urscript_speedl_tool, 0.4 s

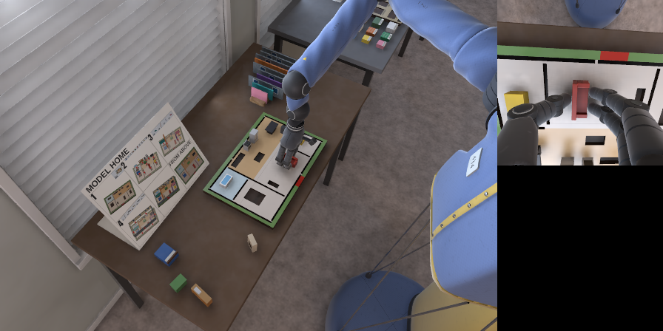R 162 1242 894, -2 100 -3, -53 -4 -85, 29, tips 0 -27 176, 15 25 178, -15 25 178. Base. Camera 1285, 1 82 57, 100 -1 0

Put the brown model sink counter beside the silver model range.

speedl(in_tool([0.000, 0.003, -0.006, 0.00, 0.00, 0.00]), a=5)
rq_move(199)
set_thumb([0.000, 0.000, 0.000])
set_index([0.000, 0.000, 0.000])
set_middle([0.000, 0.000, 0.000])
set_base([0.000, 0.000, 0.000])
